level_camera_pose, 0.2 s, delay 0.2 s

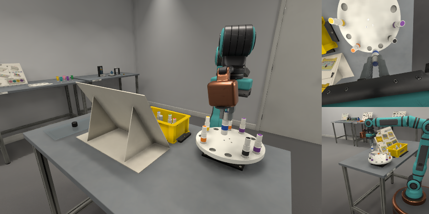R 212 190 492, 0 100 0, 80 0 -60, 15. Camera 386, 0 31 95, 100 0 0
R553547373500600500580500440015

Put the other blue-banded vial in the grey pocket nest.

R536545394500600500580500440000
